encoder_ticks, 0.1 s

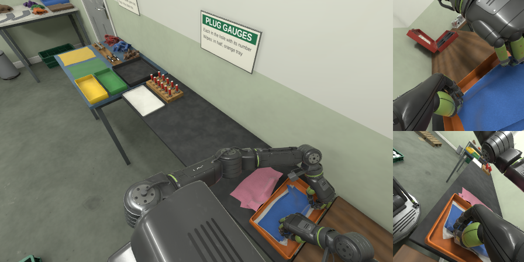R joints 73 48 -81 112 98 -59 -33, 392 -88 37, -1 0 -100, -1 100 0, 0, tips 16 44 122, 21 57 125, 4 56 124, -12 54 122, -28 56 109. L joints 75 -1 -66 40 97 -72 -63, 571 -84 36, 0 -7 -100, 8 99 -7, 0, tips 15 -46 121, 21 -58 125, 4 -57 124, -13 -56 122, -28 -58 109. Torso joints 337. Base. Camera 48 -13 794, 40 52 -75, 78 -63 -1
2878,2598,1131,3327,3157,1376,1675,0,16,44,122,21,57,125,4,56,124,-12,54,122,-28,56,109,2896,2035,1302,2504,3147,1231,1336,0,15,-46,121,21,-58,125,4,-57,124,-13,-56,122,-28,-58,109,337,0,0,2048

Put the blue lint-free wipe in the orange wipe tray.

2878,2598,1131,3327,3157,1376,1675,24,15,26,124,21,68,125,4,67,125,-12,65,121,-27,65,109,2896,2035,1302,2504,3147,1231,1336,24,15,-26,124,21,-68,125,4,-67,125,-13,-65,122,-28,-68,109,337,0,0,2048
